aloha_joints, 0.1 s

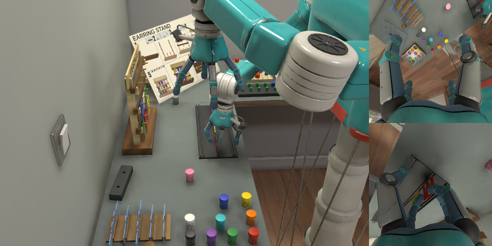R joints 26 31 -48 105 36 -95 65, 376 -181 67, 8 -1 -100, 99 -15 9, 72, tips 0 -58 123, 1 0 119, 0 28 123, -30 0 123. L joints 91 42 -62 92 -81 102 -19, 457 120 428, 0 0 -100, 1 -100 0, 126, tips 0 73 123, 73 0 123, 0 -73 123, -73 0 123. Torso joints 590. Base. Camera 559 861 812, -5 -84 -54, -100 8 -3
[1.590, 0.736, -1.086, 1.610, -1.418, 1.781, -0.329, 1.00, 0.000, 0.073, 0.123, 0.073, 0.000, 0.123, 0.000, -0.073, 0.123, -0.073, 0.000, 0.123, 0.462, 0.536, -0.843, 1.828, 0.622, -1.650, 1.138, 0.57, 0.000, -0.058, 0.123, 0.001, 0.000, 0.119, 0.000, 0.028, 0.123, -0.030, 0.000, 0.123, 0.590, 0.000, 0.000, 0.000]

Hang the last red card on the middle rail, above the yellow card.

[1.590, 0.736, -1.086, 1.610, -1.418, 1.781, -0.329, 1.00, 0.000, 0.073, 0.123, 0.073, 0.000, 0.123, 0.000, -0.073, 0.123, -0.073, 0.000, 0.123, 0.452, 0.537, -0.853, 1.835, 0.598, -1.639, 1.144, 0.57, 0.000, -0.057, 0.123, 0.001, 0.000, 0.119, 0.000, 0.028, 0.123, -0.030, 0.000, 0.123, 0.590, 0.000, 0.000, 0.000]
